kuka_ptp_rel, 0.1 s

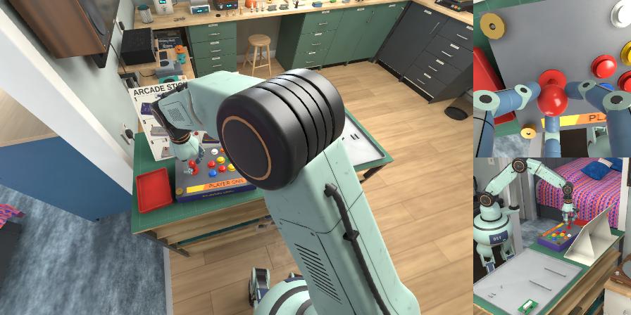R joints -48 38 83 -7 55 162, 373 432 109, 0 0 -100, -34 -94 0, 32, tips 0 -23 147, 20 12 147, -21 12 147. Torso joints 284. Base. Camera 43 219 673, 56 7 -83, 13 -99 0

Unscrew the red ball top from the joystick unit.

PTP_REL {A1 0.02, A2 0.01, A3 -0.02, A4 0.04, A5 0.04, A6 -12.70}
GRIP(14.7)
SET_thumb({thumb_x 0.0, thumb_y 1.2, thumb_z -0.4})
SET_index({index_x -1.8, index_y -0.9, index_z -0.9})
SET_middle({middle_x 1.6, middle_y -0.8, middle_z -0.7})
